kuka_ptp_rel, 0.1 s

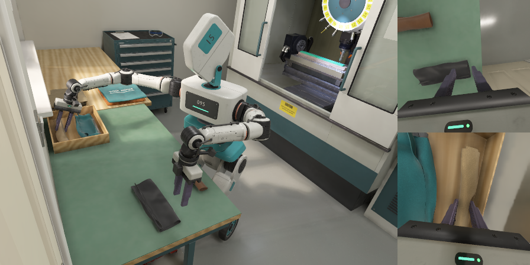R joints 99 70 -100 61 -92 68 -74, 560 -633 29, 36 -16 -92, 84 -37 39, 34. L joints 111 30 -106 57 109 -90 2, 607 253 122, 7 -7 -100, 40 92 -4, 50. Torso joints 227. Base. Camera 1191 687 837, -72 -47 -51, -59 80 8

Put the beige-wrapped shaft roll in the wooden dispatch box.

R: PTP_REL {A1 0.11, A2 0.02, A3 0.03, A4 0.19, A5 -0.10, A6 0.09, A7 0.16}
R: GRIP(42.2)
